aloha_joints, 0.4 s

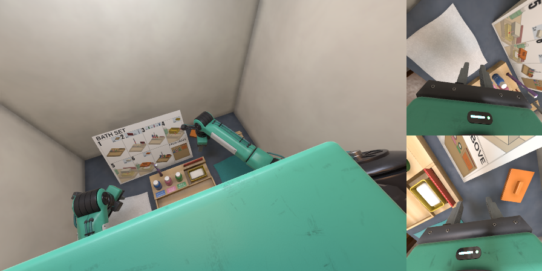R joints 18 17 -32 85 28 -88 -45, 545 -171 99, 3 10 -99, 96 -29 0, 56. L joints -17 4 -2 123 3 -93 50, 375 255 158, 21 0 -98, 70 -69 15, 26. Torso joints 929. Base. Head -21 57. Camera 117 -26 888, 51 -20 -84, -36 -93 0
[-0.304, 0.074, -0.031, 2.145, 0.052, -1.629, 0.870, 0.24, 0.319, 0.304, -0.552, 1.486, 0.490, -1.534, -0.786, 0.51, 0.929, 0.000, 0.000, 0.000, -0.370, 0.994]

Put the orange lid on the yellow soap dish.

[-0.304, 0.074, -0.031, 2.145, 0.053, -1.629, 0.870, 0.24, 0.502, 0.234, -0.434, 1.139, 0.530, -1.389, -0.744, 0.51, 0.929, 0.000, 0.000, 0.000, -0.369, 0.994]
